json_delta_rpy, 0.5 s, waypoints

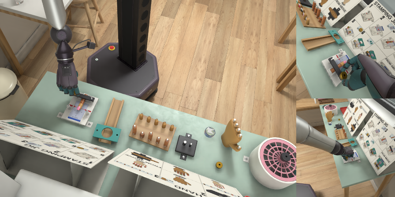R 551 262 54, 0 1 -100, 65 76 1, 7, tips 6 31 124, 24 60 125, 6 45 69, -10 42 62, -21 41 56. Base. Camera 848 812 942, -45 -30 -84, -64 76 7

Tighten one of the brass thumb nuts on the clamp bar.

{"arm": {"position": {"x": -0.2, "y": 0.3, "z": -0.1}, "grip": 0.00, "thumb": {"thumb_x": 11.1, "thumb_y": -2.1, "thumb_z": -1.0}, "index": {"index_x": -9.3, "index_y": 3.3, "index_z": -0.3}, "middle": {"middle_x": 0.0, "middle_y": 0.0, "middle_z": 0.1}, "ring": {"ring_x": -0.1, "ring_y": -0.1, "ring_z": -0.7}, "little": {"little_x": 0.3, "little_y": 0.0, "little_z": 0.0}}}
